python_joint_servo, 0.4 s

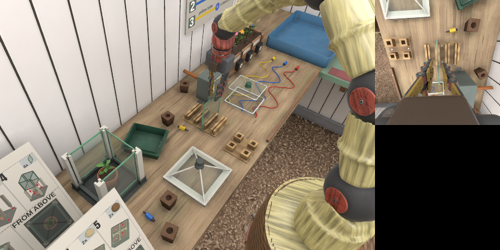R joints 43 16 30 85 1 47 -120, 487 -408 173, 1 0 -100, 97 -25 1, 23. Torso joints 256. Camera 290 434 879, 23 -65 -72, -92 -38 5
arm.servo_j([0.758, 0.287, 0.528, 1.489, 0.021, 0.812, -2.087])
arm.gripper.move(0.023)
torso.move(0.256)

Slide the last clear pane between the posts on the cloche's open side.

arm.servo_j([0.756, 0.331, 0.560, 1.483, 0.021, 0.742, -2.087])
arm.gripper.move(0.000)
